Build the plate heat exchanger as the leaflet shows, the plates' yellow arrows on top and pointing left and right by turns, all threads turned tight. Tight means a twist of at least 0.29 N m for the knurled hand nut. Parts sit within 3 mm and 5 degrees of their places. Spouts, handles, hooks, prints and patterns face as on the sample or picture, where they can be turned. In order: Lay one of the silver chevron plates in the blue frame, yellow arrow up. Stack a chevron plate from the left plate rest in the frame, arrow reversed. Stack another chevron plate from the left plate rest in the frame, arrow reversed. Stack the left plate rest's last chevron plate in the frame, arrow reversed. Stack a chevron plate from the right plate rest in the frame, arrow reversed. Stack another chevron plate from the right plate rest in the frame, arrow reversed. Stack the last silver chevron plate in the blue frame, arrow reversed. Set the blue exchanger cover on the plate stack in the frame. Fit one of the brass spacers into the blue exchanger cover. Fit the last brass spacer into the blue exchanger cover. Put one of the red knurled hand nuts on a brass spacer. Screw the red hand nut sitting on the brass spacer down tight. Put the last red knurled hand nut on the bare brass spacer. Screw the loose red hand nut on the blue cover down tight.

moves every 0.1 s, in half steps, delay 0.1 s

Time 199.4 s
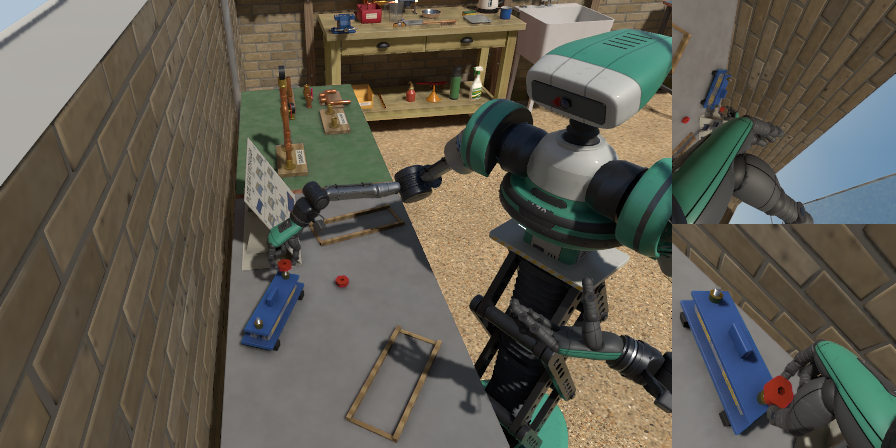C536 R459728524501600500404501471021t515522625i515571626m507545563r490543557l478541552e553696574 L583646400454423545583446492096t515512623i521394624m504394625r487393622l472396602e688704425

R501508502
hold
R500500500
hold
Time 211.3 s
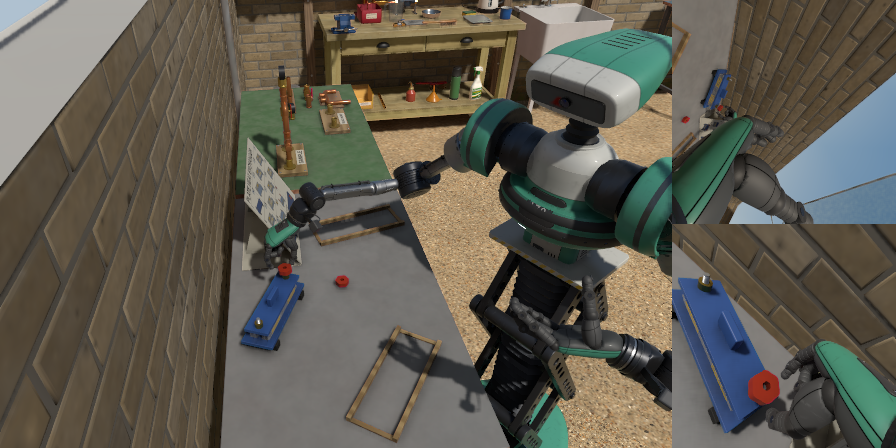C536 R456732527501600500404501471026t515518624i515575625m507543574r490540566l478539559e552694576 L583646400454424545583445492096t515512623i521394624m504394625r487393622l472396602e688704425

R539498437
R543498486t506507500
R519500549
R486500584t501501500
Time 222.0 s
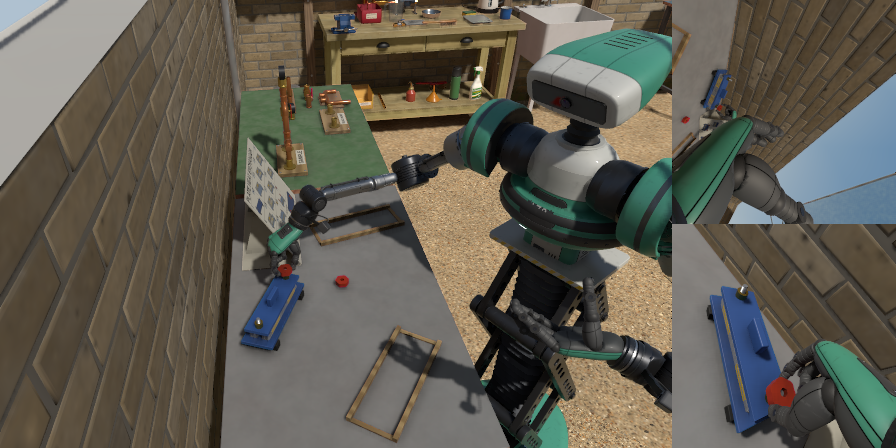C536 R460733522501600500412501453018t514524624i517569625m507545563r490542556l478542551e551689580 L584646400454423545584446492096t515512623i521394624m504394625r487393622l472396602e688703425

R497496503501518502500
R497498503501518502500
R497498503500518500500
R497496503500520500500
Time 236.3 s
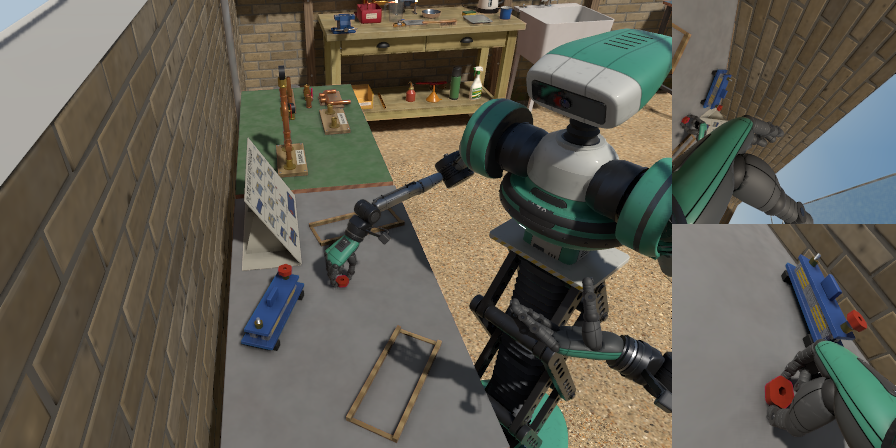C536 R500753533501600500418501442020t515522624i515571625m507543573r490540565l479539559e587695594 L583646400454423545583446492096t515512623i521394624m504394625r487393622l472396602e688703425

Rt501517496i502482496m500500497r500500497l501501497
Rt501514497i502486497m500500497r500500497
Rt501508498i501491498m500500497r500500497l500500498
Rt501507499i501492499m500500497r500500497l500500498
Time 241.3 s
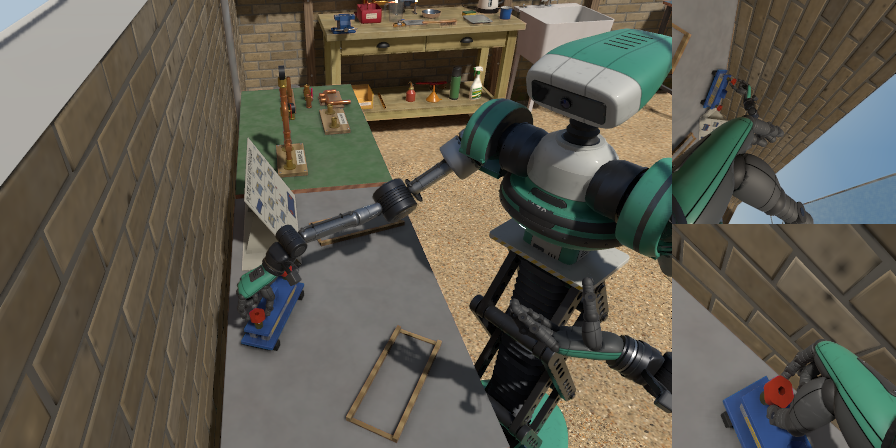C536 R446730477500600500404500472021t515522625i515571626m507544564r490543557l478541552e535686537 L583646400454423545583446492096t515512623i521394624m504394625r487393622l472396602e688703425

hold
R500500500
R500502500
R500506500
R500508500
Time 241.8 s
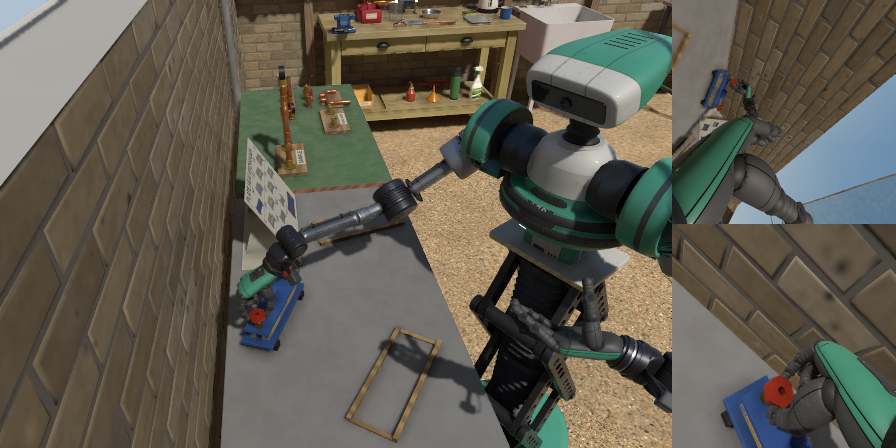C536 R446731477500600500404500472021t515522625i515571626m507544564r490543557l478541552e535686537 L583646400454423545583446492096t515512623i521394624m504394625r487393622l472396602e688703425

R500508500
R500506500501500502500
Rt500510498i501490498
Rt500512497i501488497m500501499r500500499
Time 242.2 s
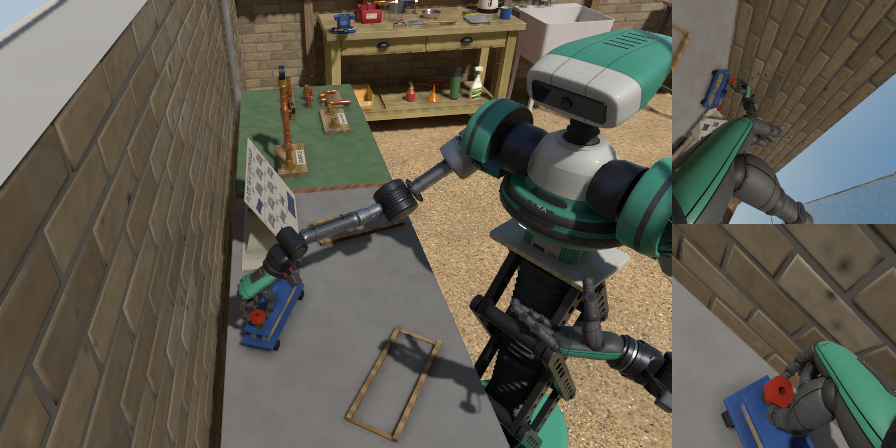C536 R446732477500600500404500472021t515522625i515571626m507544564r490543557l478541552e535686537 L584646400454423545584446492096t515512623i521394624m504394625r487393622l472396602e688703425

Rt501513497i502487497
Rt501515497i502485497l500500499
R500500500t502517496i502484496
hold
hold
hold
R500500500
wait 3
Rt502516496i503485496
Rt501508499i501493499
R500502500t500499500i499500500
Ri500501500
R500504500t500499500i500501500
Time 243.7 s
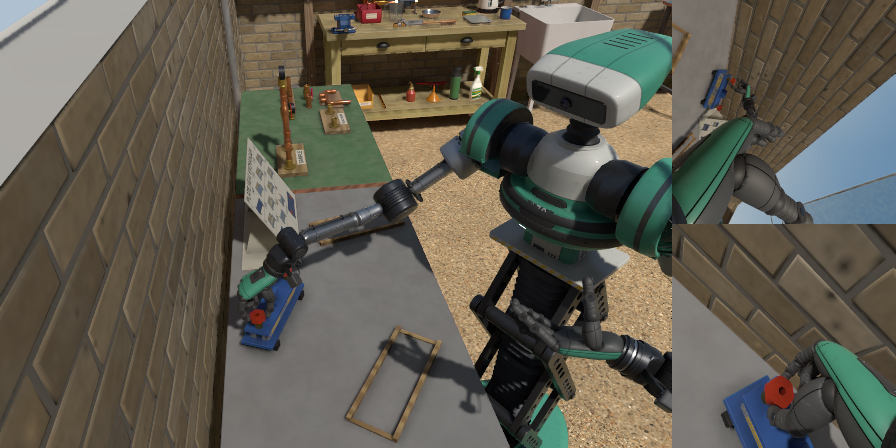C536 R446732477500600500404500472022t514521624i514571625m507545563r490543556l478541551e536686537 L583646400454423545583446492096t515512623i521394624m504394625r487393622l472396602e688703425

Rt500498500i500502500
Rt500497500i500503500
hold
Rt500499500m500499504r500498502l500499502
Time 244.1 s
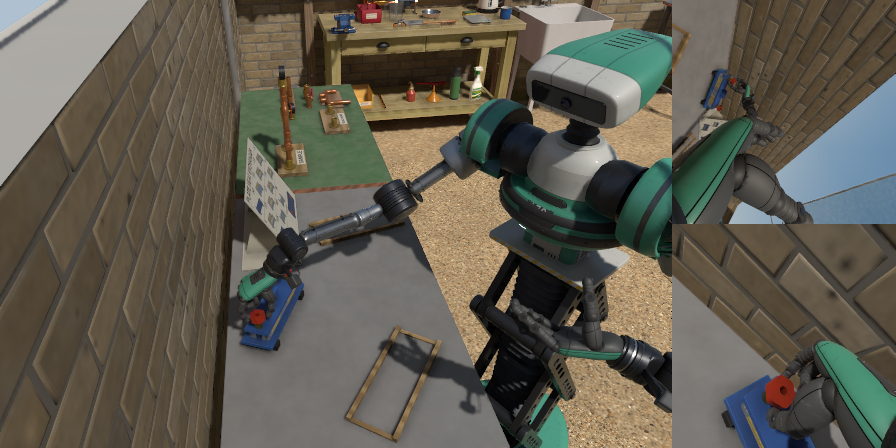C536 R446732477500600500404500472025t514519624i514574625m507545563r490543556l478541551e536686537 L583646400454423545583446492096t515512623i521394624m504394625r487393622l472396602e688703425

Rm500499506r500498506l501498505
Rt501500500m500500506r500500505l500499504
R501498502m500500506r500499503
R501496502m500499505r500500502l500500502
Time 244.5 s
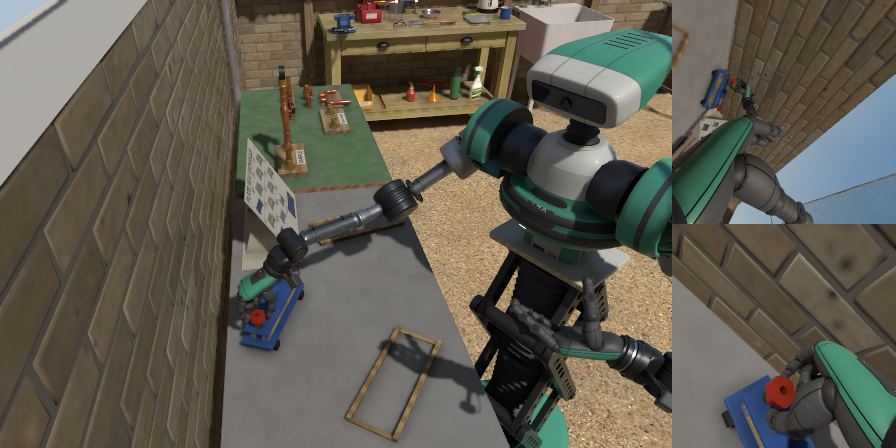C536 R446732477500600500404500472027t514518624i514575625m507544568r490541561l478540555e536686537 L583646400454423545583446492096t515512623i521394624m504394625r487393622l472396602e688703425

R500496500m500499504r500500502
Rr500500502
Rr500500502l500500502
R500498500r500500502
Rr500500502
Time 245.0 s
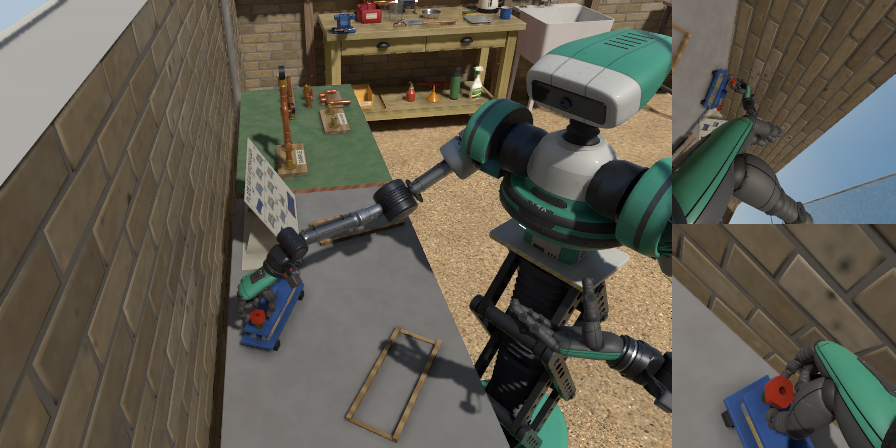C536 R446732477500600500404500472026t515518624i515575625m507544574r490541564l478540558e536686537 L583646400454423545583446492096t515512623i521394624m504394625r487393622l472396602e688703425

Rl501500501
Rr500499501l501500501
R510498487499500498500
R526498469
R519498492
R495498551500500497500
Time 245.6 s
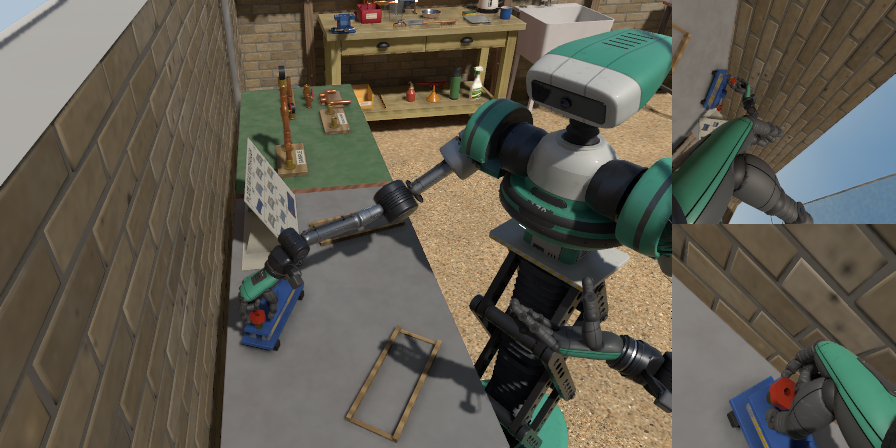C536 R448731474500600500404500472026t515518624i515575625m507544574r490540566l479540559e536687536 L583646400454423545583445492096t515512623i521394624m504394625r487393622l472396602e688703425

R467500568
R453502541
R470498478
R502498423
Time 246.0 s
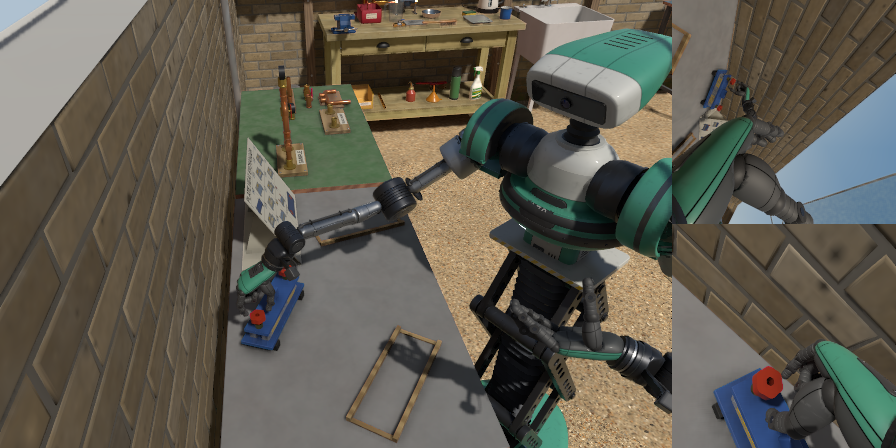C536 R444731482502600500404501472027t515518624i515576625m507544574r490540566l479540559e535685539 L583646400454424545583446492096t515512623i521394624m504394625r487393622l472396602e688703425

R532498422
R547498459t506506500
R529502526
R497502579t501501500
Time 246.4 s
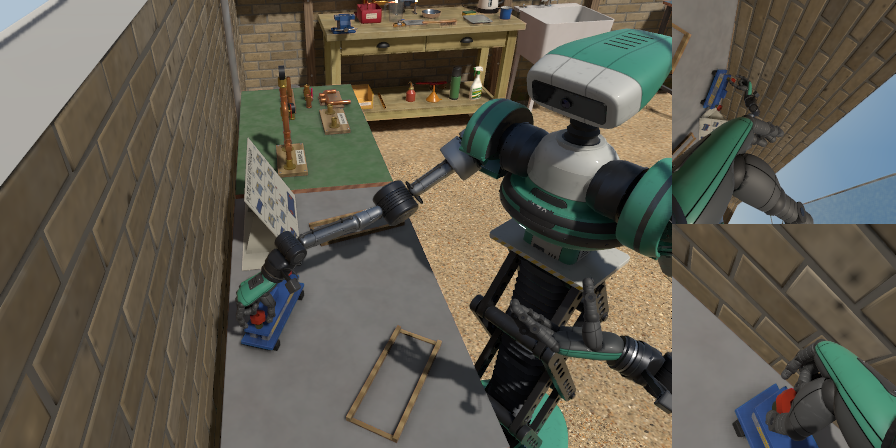C536 R448731470501600500404501472028t515517624i515575625m507544574r490540566l479540559e535685532 L584646399454423545584446492096t515512623i521394624m504394625r487393622l472396602e688703425

R469500576
R455502539500500500500
R470498473
R503498421
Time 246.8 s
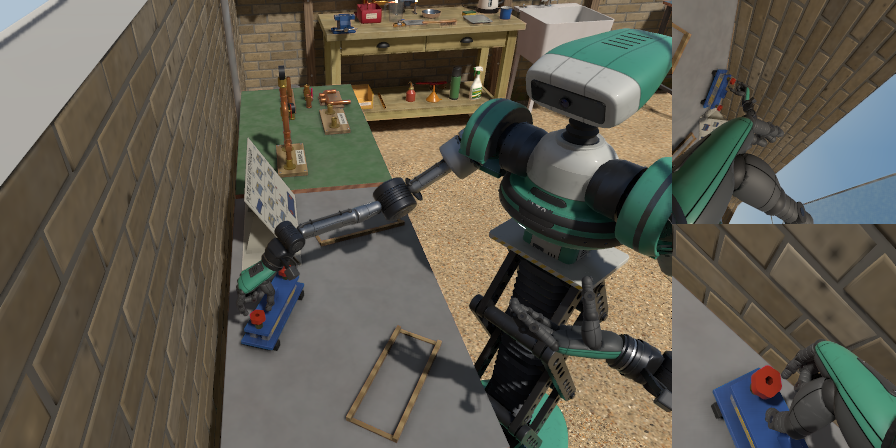C536 R445732482501600500404501472027t515518624i515576626m507544574r490540566l479540559e535686539 L583646400454424545583445492096t515512623i521394624m504394625r487393622l472396602e688703425

R532498422
R547498459t506506500
R530502527
R497500579t500501500
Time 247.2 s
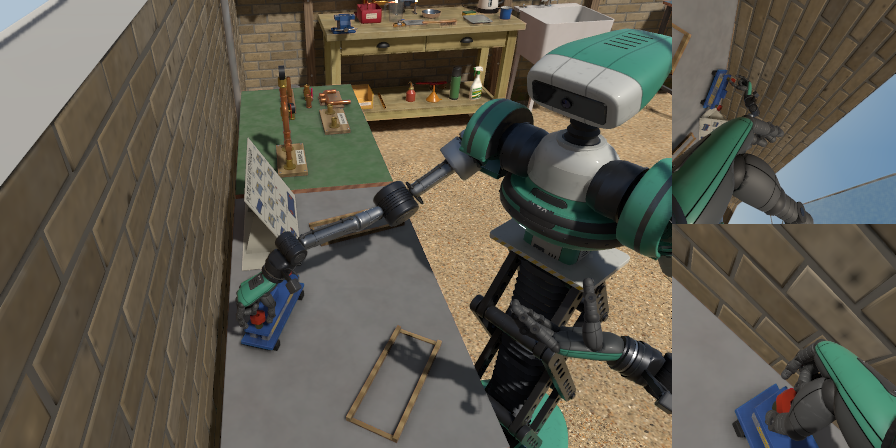C536 R446731471501600500404501471029t514516624i515575625m507544574r490540566l479540559e536686533 L584646399454423545584446492096t515512623i521394624m504394625r487393622l472396602e688703425

R469500576
R455502537
R472498471
R503498421
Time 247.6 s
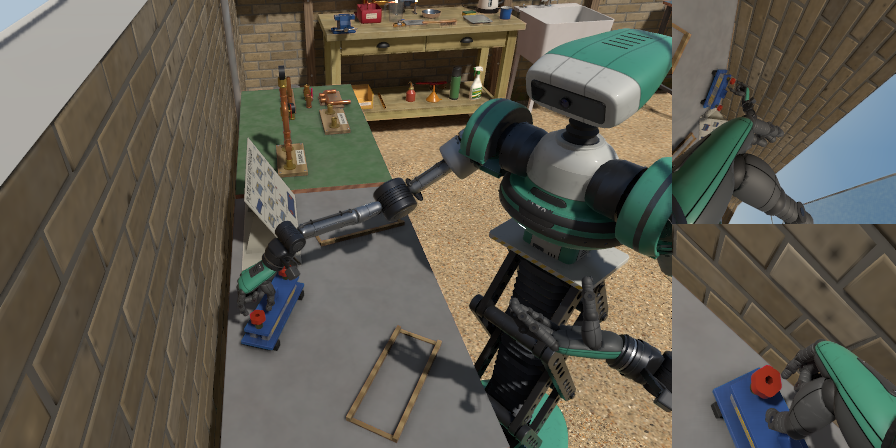C536 R444732482501600500404501471027t515518624i515576625m507544574r490540566l479540559e535686539 L583646400454424545583445492096t515512623i521394624m504394625r487393622l472396602e688703425

R531498424
R545498461t506506500
R529502526e511526548
R497502579t501501500
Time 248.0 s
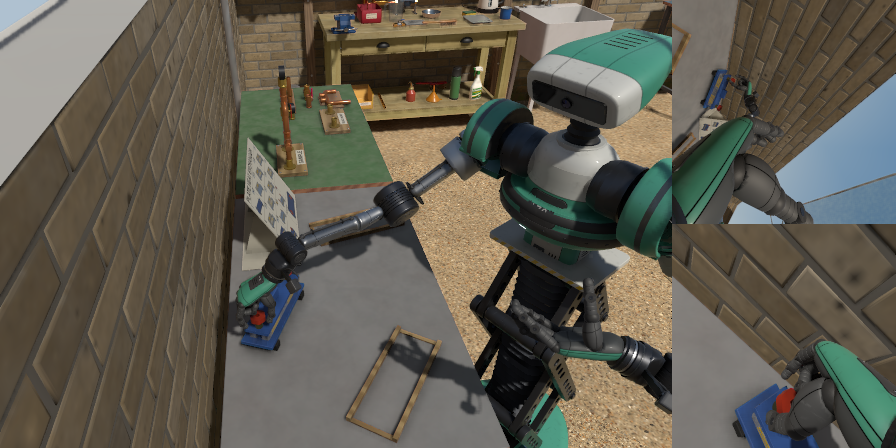C536 R446731471501600500404501471029t514516624i515575625m507544574r490540566l479540559e536686532 L584646399454423545584446492096t515512623i521394624m504394625r487393622l472396602e688703425

R469500576
R455502537
R470498470
R503498421
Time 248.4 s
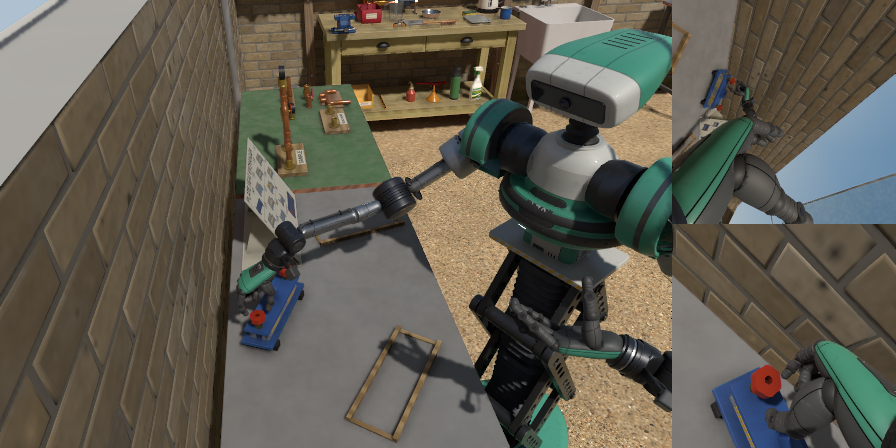C536 R444732482501600500404501471027t515518624i515576625m507544574r490540566l479540559e535686540 L583645400454424546583445492096t515512623i521394624m504394625r487393622l472396602e688704425

R531498424
R545496461t506506500
R530502527t502505500
R499502578t500501500
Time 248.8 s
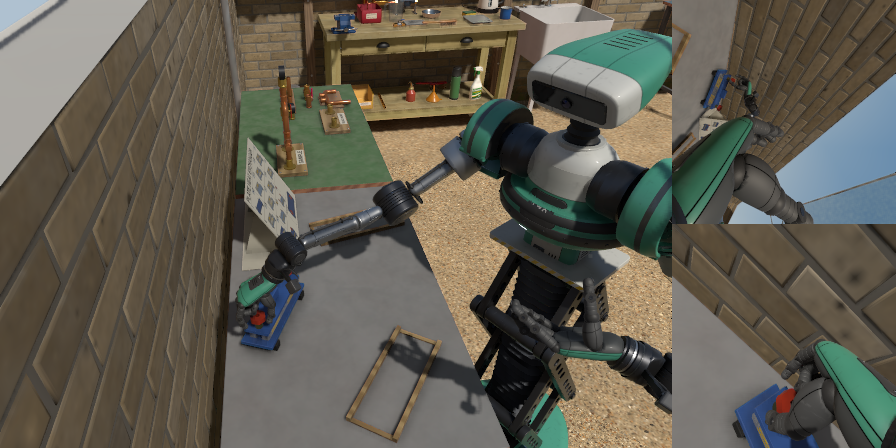C536 R448731470501600500404501471028t515517624i515575625m507544574r490540566l479540559e535685533 L584646399454423545584446492096t515512623i521394624m504394625r487393622l472396602e688704425

R469500576
R453502538
R470498473
R503498421
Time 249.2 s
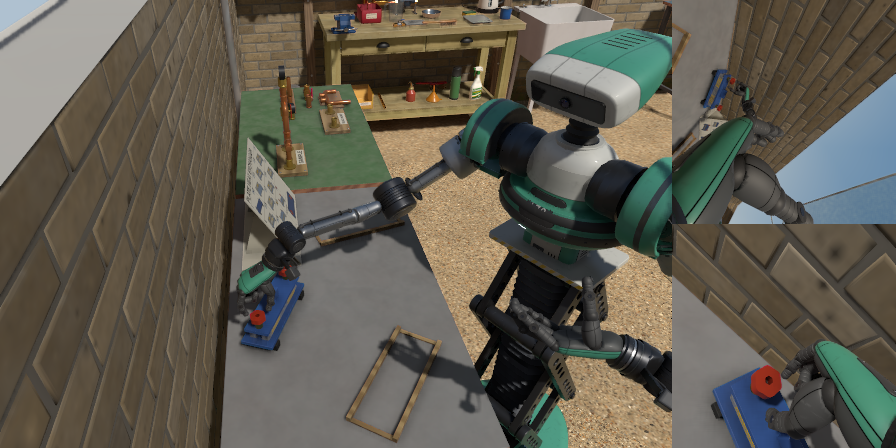C536 R444732482501600500404501471026t515518624i515576625m507544574r490540566l479540559e535686539 L583646400454424545583445492096t515512623i521394624m504394625r487393622l472396602e688704425

R531498424
R545496461t506506500
R530502527
R499500578
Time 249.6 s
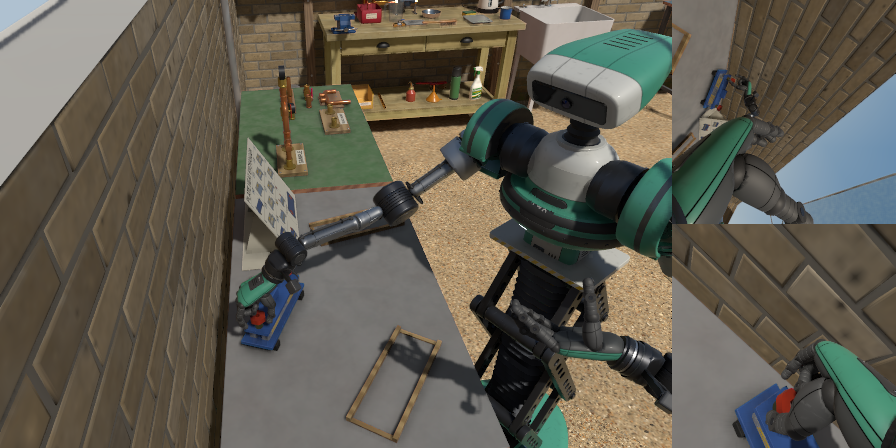C536 R446732471501600500404501471029t514516624i515575625m507544574r490540566l479540559e536686533 L583646399454423545584446492096t515512623i521394624m504394625r487393622l472396602e688704425

R469500576
R453502538
R470498473
R503498421
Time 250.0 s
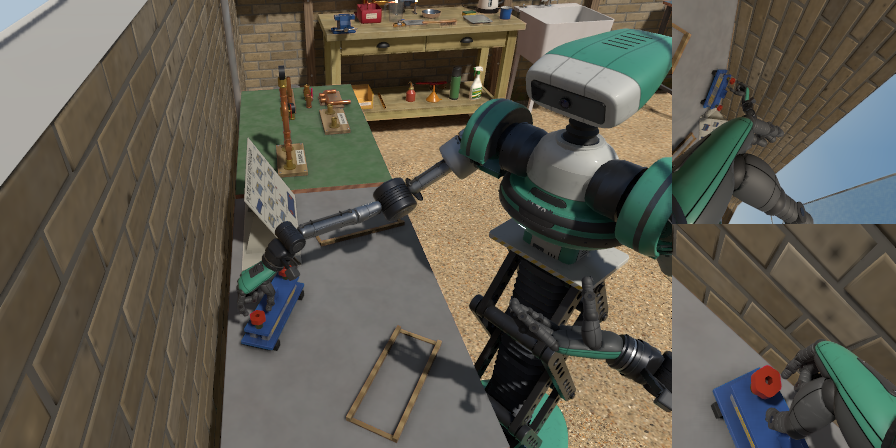C536 R445732482501600500404501471027t515518624i515576626m507544574r490540566l479540559e535686539 L583646400454424545583445492096t515512623i521394624m504394625r487393622l472396602e688704425

R532498422
R547498459
R529502526
R496500578e503514567
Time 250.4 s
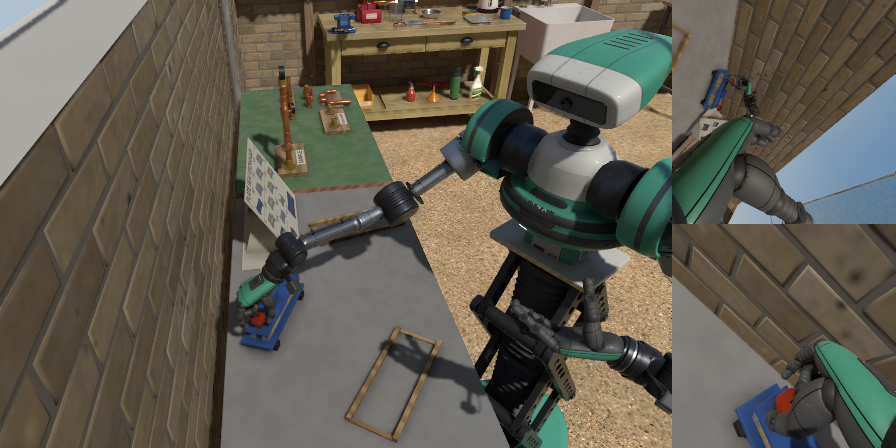C536 R448732470501600500404501471027t515517624i515575625m507544574r490540566l479540559e536686533 L584646399454423545584446492096t515512623i521394624m504394625r487393622l472396602e688704425

R469500576
R455502539
R472498471
R504498419
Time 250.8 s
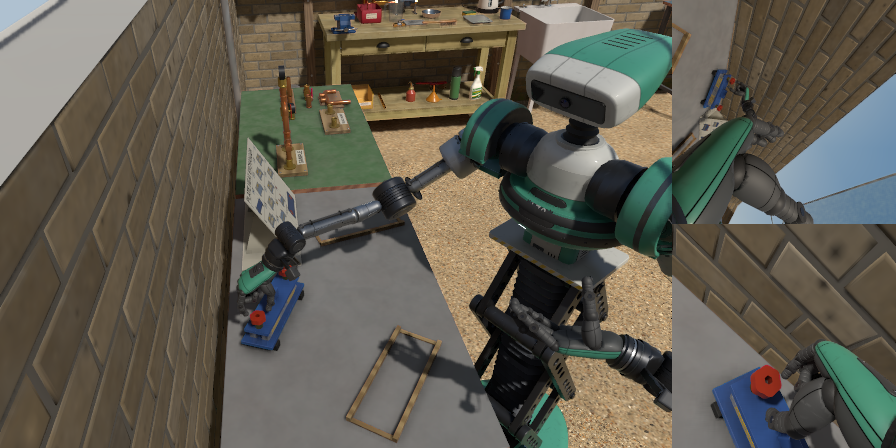C536 R444732483501600499404501471026t515518624i515576625m507544574r490540566l479540559e535686540 L583646400454424546583445492096t515512623i521394624m504394625r487393622l472396602e688704425

R521498434
R518498491
R508502532t503506500
Rt501502500
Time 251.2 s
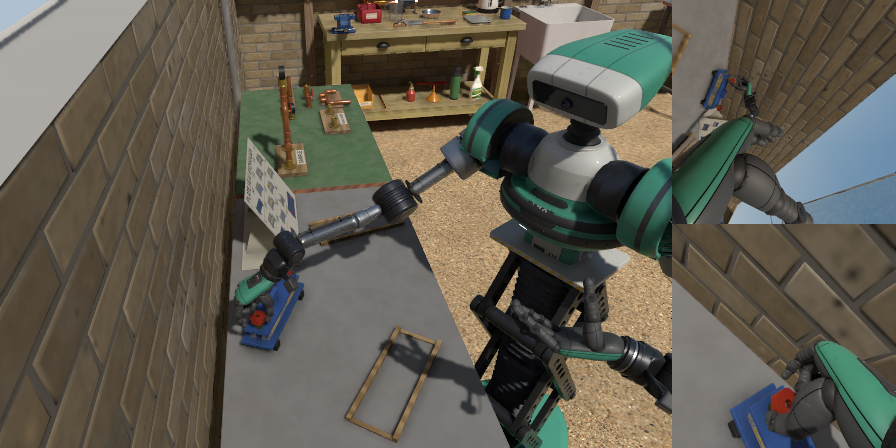C536 R445732473501600500404501471028t515517624i515575625m507544574r490540566l479540559e535684533 L584646399454423545584446492096t515512623i521394624m504394625r487393622l472396602e688704425

R501498507
Rt499500500
hold
hold
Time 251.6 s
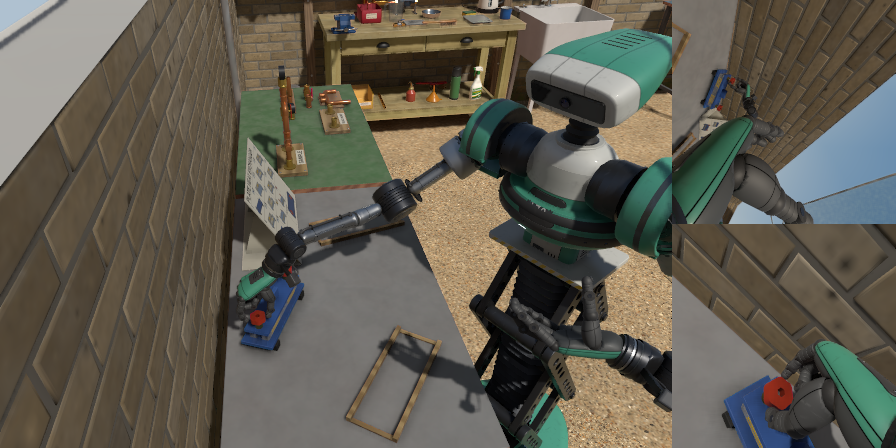C536 R446732477501600500404501471026t516519624i515575625m507544574r490540566l479540559e535686536 L583646400454424545583445492096t515512623i521394624m504394625r487393622l472396602e688704425

R518500481
R530500473
R513500516
R483500565
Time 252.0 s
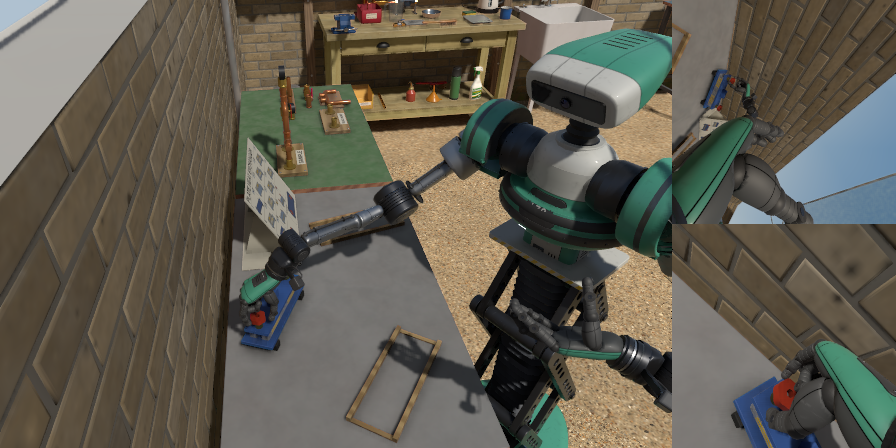C536 R448732474501600500404501471026t515519624i515575625m507544574r490540566l479540559e536687536 L583646400454423545583445492096t515512623i521394624m504394625r487393622l472396602e688704425

R461500560i500499500
R459500516i500496499
R482498453i500499500
R514500416
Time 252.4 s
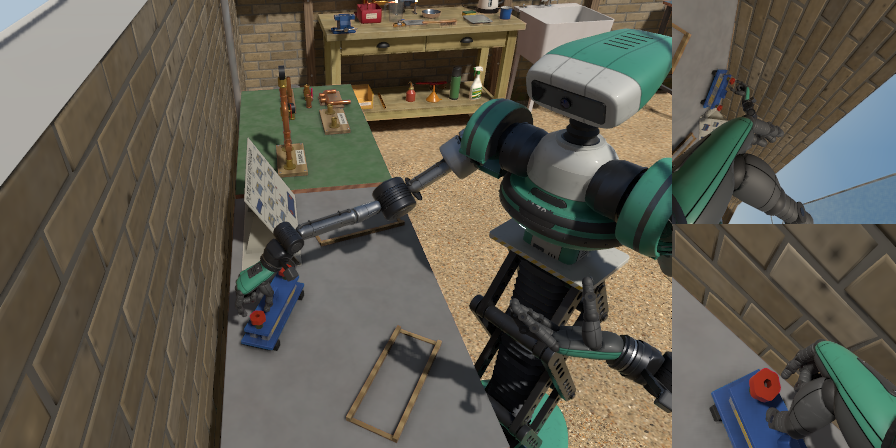C536 R443732481501600499404501471026t515519624i515575625m507544574r490540566l479540559e535685538 L583646400454424545583445492096t515512623i521394624m504394625r487393622l472396602e688704425

R540498434
R543498483t507507500
R517502550t502502500
R484500585
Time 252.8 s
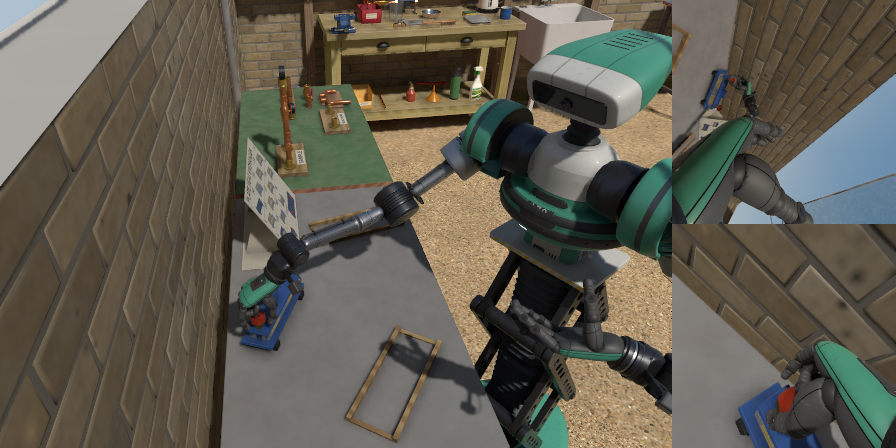C536 R449732471501600500404501471027t515518624i515575626m507544574r490540566l479540559e536686534 L584646399454423545584446492096t515512623i521394624m504394625r487393622l472396602e688704425

R459500564
R457502514
R484498449
R516498415
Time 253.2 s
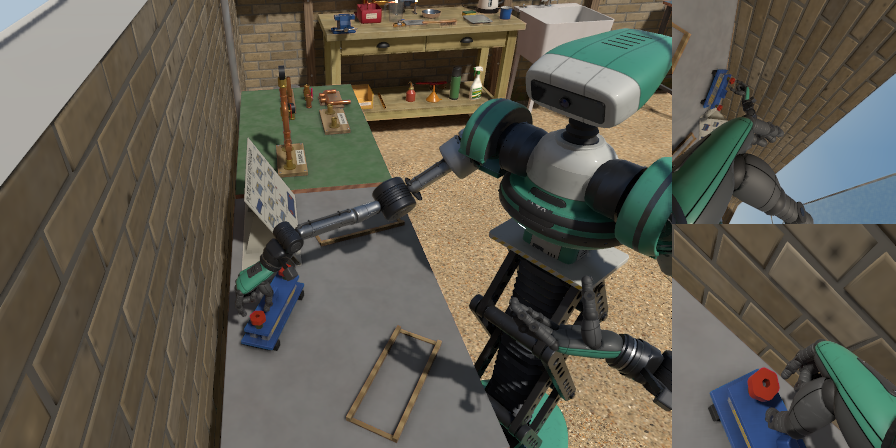C536 R443732482501600499404501471026t515518624i515576626m507544574r490540566l479540559e535685538 L583645400454424546583445492096t515512623i521394624m504394625r487393622l472396602e688704425

R540498434
R543498483t506507500
R519502552
R484500585t500501500
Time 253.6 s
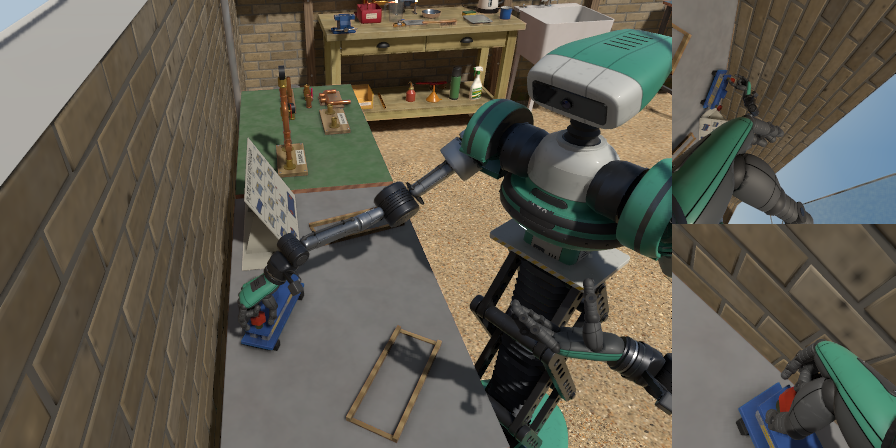C536 R449732471501600500404501471027t515518624i515575626m507544574r490540566l479540559e536686533 L584646399454423545584446492096t515512623i521394624m504394625r487393622l472396602e688704425

R461500563
R457500514
R484498449
R516498415
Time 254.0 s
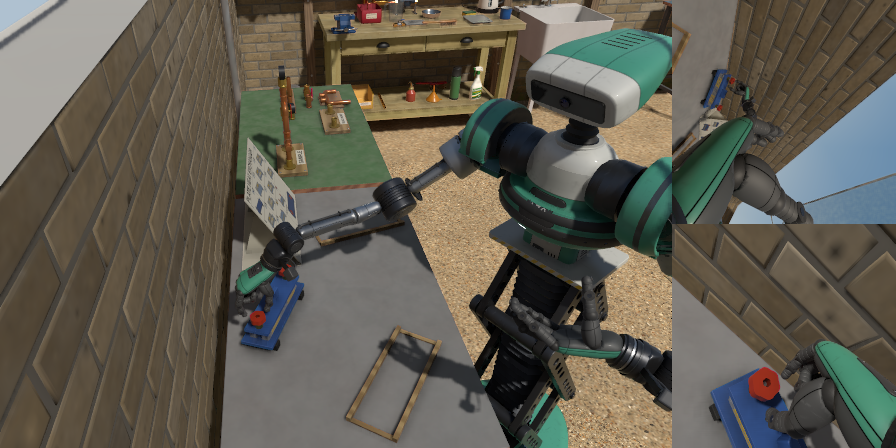C536 R444732482501600499404501471026t515518624i515576626m507544574r490540566l479540559e535685538 L583646400454424545583445492096t515512623i521394624m504394625r487393622l472396602e688704425

R540498434e508506481
R541498484t506507500
R517502550t502502500
R486502584
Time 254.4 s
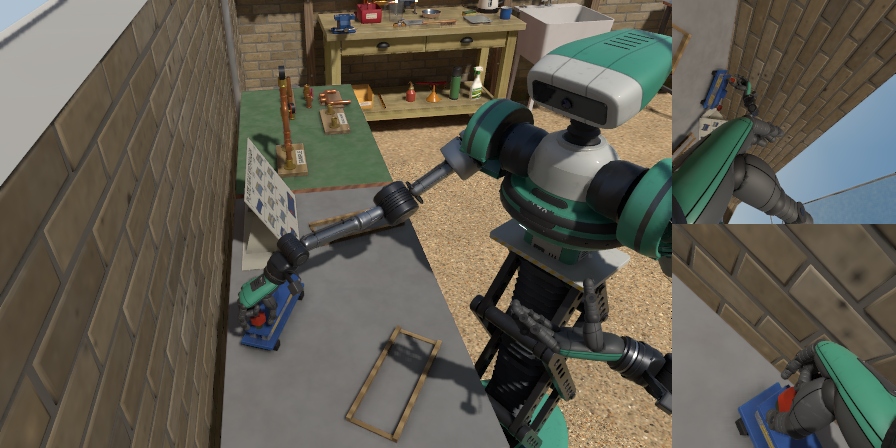C536 R448732471501600500404501471027t515518624i515575626m507544574r490540566l479540559e536686534 L584646399454423545584446492096t515512623i521394624m504394625r487393622l472396602e688703425

R461500563
R457500514
R483498447t499500500
R516498415
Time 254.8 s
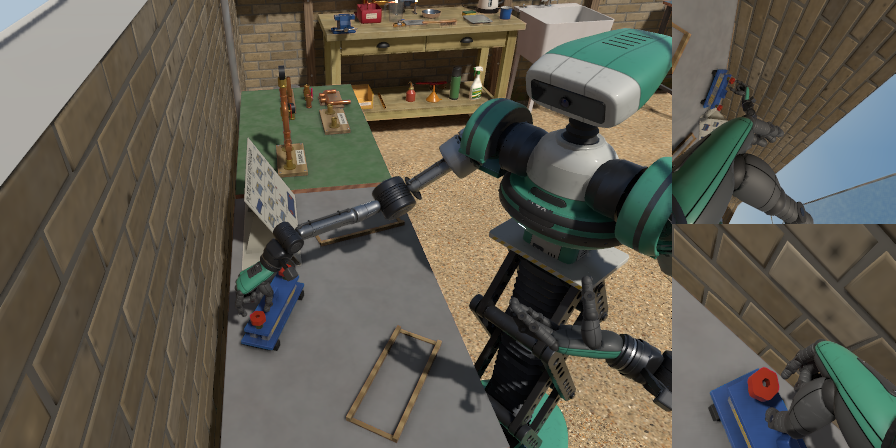C536 R444732482501600500404501471026t516518624i515576626m507544574r490540566l479540559e534685538 L583646400454424545583445492096t515512623i521394624m504394625r487393622l472396602e688703425

R541498436
R543498483t507507500
R517502550
R486500584t501501500
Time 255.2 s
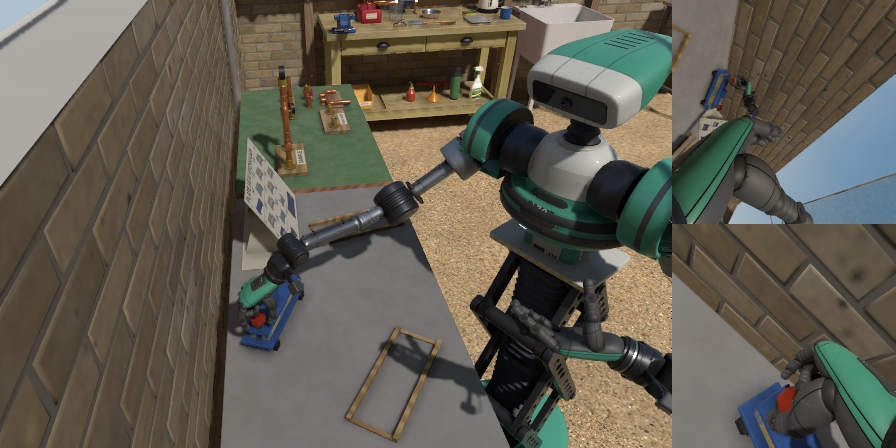C536 R447732471501600500404501471028t514517624i515575626m507544574r490540566l479540559e536686534 L584646399454423545584446492096t515512623i521394624m504394625r487393622l472396602e688703425

R461500563
R459502513
R483498447
R516498415
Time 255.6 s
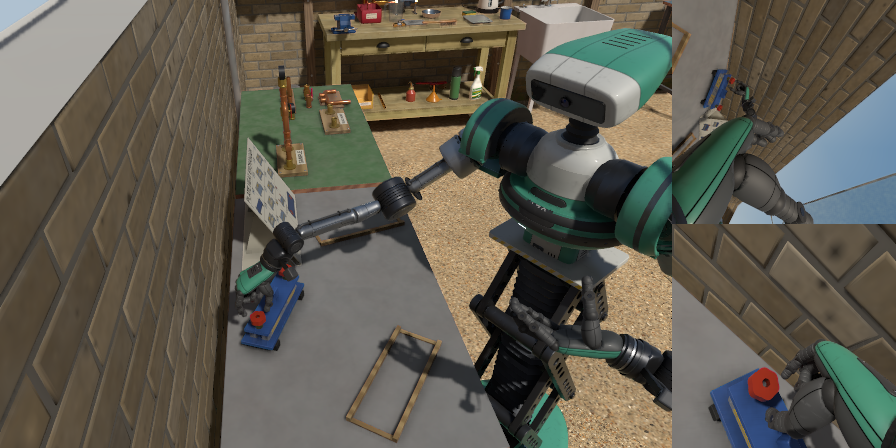C536 R444732482501600500404501471026t515518624i515576626m507544574r490540566l479540559e535685538 L583646400454424545583445492096t515512623i521394624m504394625r487393622l472396602e688703425

R540498434
R541498484t506507500
R517502550
R487500585t500501500
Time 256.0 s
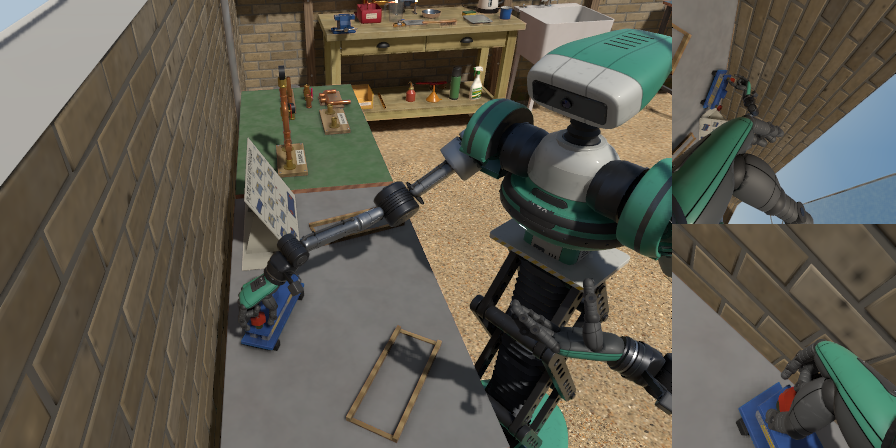C536 R449732471501600500404501471027t515518624i515575626m507544574r490540566l479540559e536686533 L584646399454423545584446492096t515512623i521394624m504394625r487393622l472396602e688703425

R461500563t499500500
R457500514
R484498449
R516498415
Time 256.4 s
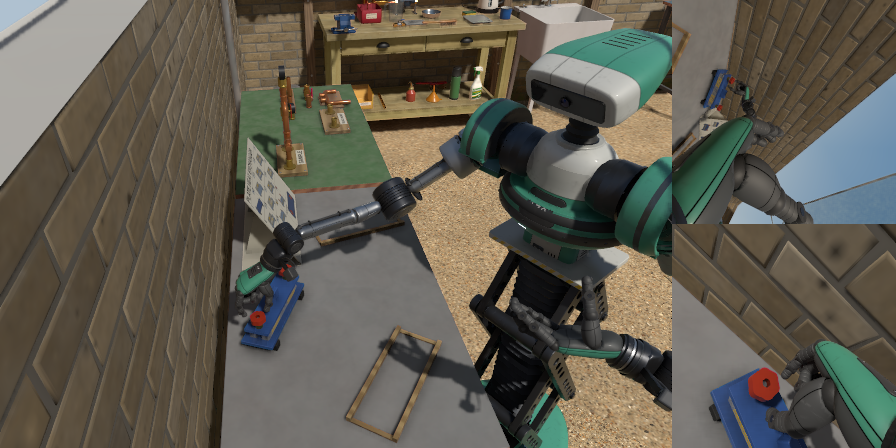C536 R443733482501600499404501471026t515519624i515576626m507544574r490540566l479540559e535685538 L583645400454424546583445492096t515512623i521394624m504394625r487393622l472396602e688703425

R540498434
R541498484t507507500
R517502550t502503500e508524561
R486500584t500501500
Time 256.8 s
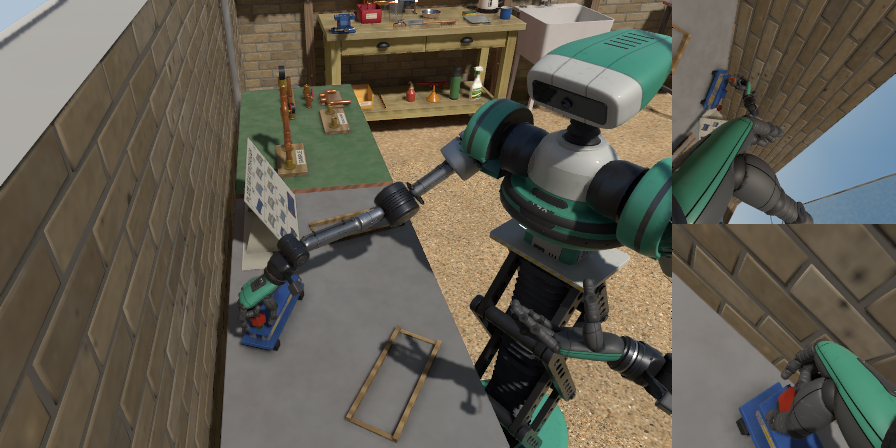C536 R449732471501600500404501471027t515518624i515575626m507544574r490540566l479540559e536686533 L584646399454423545584446492096t515512623i521394624m504394625r487393622l472396602e688703425

R461500563
R457502514t500499500
R484498449
R513498417
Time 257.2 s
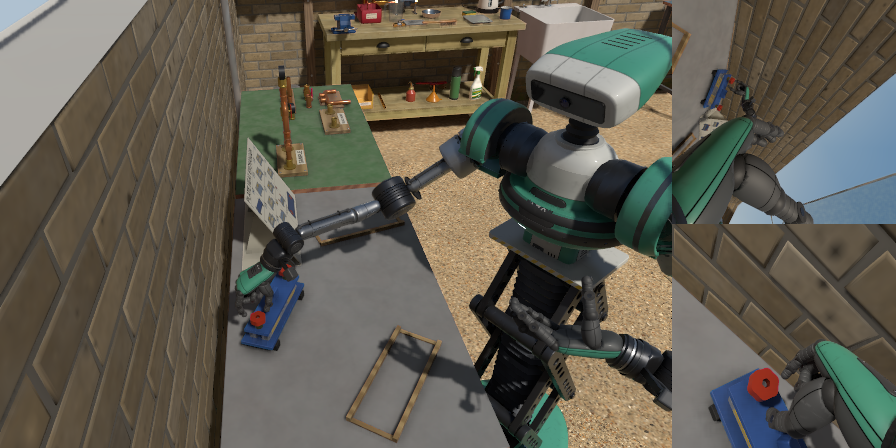C536 R444733482501600499404501472026t515519624i515576626m507544574r490540566l479540559e534685539 L583646400454424545583445492096t515512623i521394624m504394625r487393622l472396602e688704425

R523498455
R516498510t506507500
R506502533
R501500517
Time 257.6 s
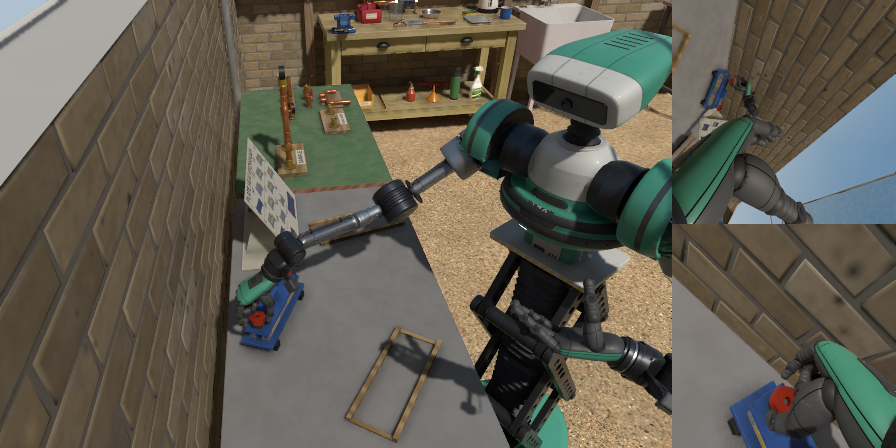C536 R446733474501600500404501471027t515517624i515575626m507544574r490540566l479540559e535685535 L584646399454423545584446492096t515512623i521394624m504394625r487393622l472396602e688704425

hold
hold
Rt500498500i500502500
R500500497500496500500
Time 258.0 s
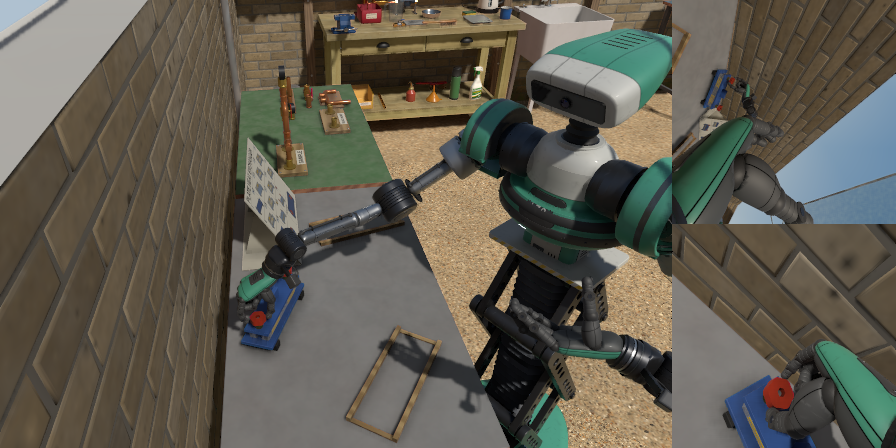C536 R446733476501600500404501471026t515518624i515575626m507544574r490540566l479540559e535686536 L583646400454423545583446492096t515512623i521394624m504394625r487393622l472396602e688704425

R502502499500474500500
R500502500500454500500
R498500501500464500500
hold
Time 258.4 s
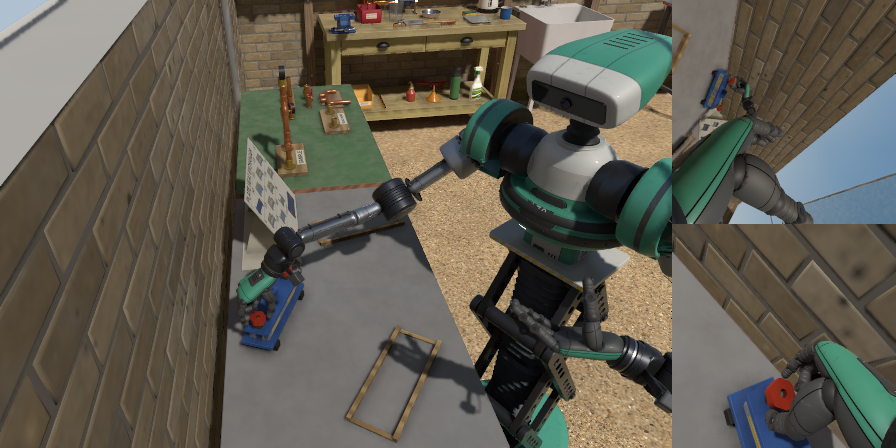C536 R446733476501600500410501456029t515517624i515577626m507544574r490540566l479540559e535685538 L583646400454423545583446492096t515512623i521394624m504394625r487393622l472396602e688704425

hold
R500498500500500500500
hold
hold
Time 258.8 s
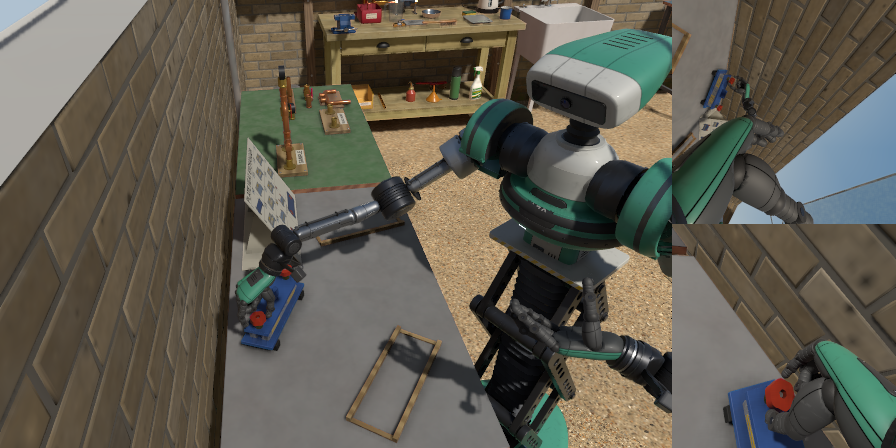C536 R446733476501600500413501450029t515517624i515577626m507544574r490540566l479540559e534685538 L583646400454423545583446492096t515512623i521394624m504394625r487393622l472396602e688704425

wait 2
R501500502t500505500i500494500
hold
Rt500505500i500494500
Rt500499500i500494500
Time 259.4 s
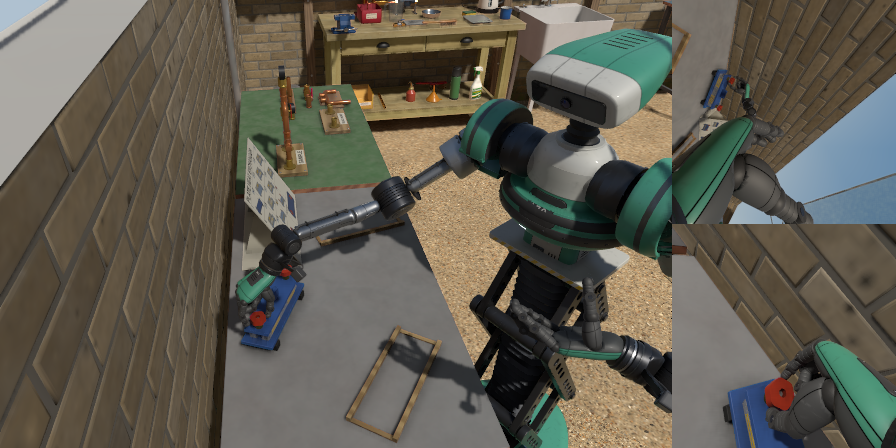C536 R446733476501600500413501450025t515519624i515574626m507544574r490540566l479540559e534685538 L583646400454423545583446492096t515512623i521394624m504394625r487393622l472396602e688704425

Rt500499500i500494500
Rt500508499i501491498
Rt502526493i504475491m500500498r500501498l500500498
R501500502500502500500t504541484i507462481m500500497r500500497
R501500502500516500500t505545481i508459478m500500497l501500497
